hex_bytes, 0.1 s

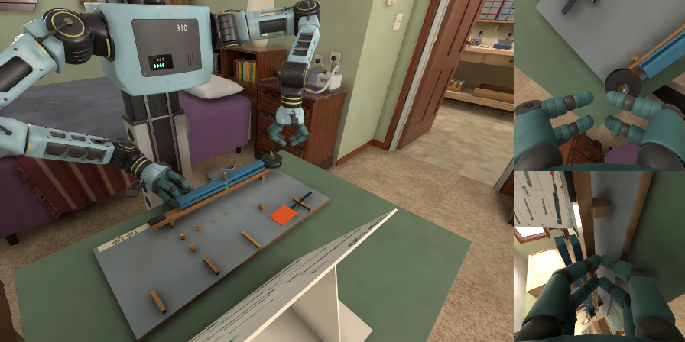R -186 456 561, 84 43 -33, -32 88 34, 0, tips 19 -5 131, 19 8 131, -19 6 131, -19 -7 131. L 108 377 742, 0 100 1, -100 0 -3, 13, tips 19 14 109, 19 -14 109, -19 -15 109, -19 15 109. Base. Camera 1274, 2 54 84, 100 -3 0

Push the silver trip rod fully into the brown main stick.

7CC80380A800800800FFF800800800800800800800800800800800800800800800800800800E2A800800800800800800800800800800800800800800800
